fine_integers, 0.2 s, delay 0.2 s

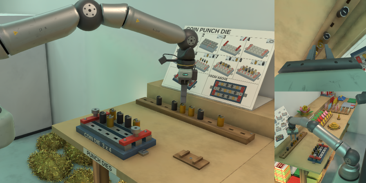R 693 -283 79, 0 0 -100, 80 60 0, 30. Base. Camera -116 -861 405, 67 69 -29, 72 -69 1
69273,-28302,7946,-13972,-28114,70,2976,0,0,0

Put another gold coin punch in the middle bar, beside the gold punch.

69383,-28358,6833,-13982,-28156,55,2976,3,4,0
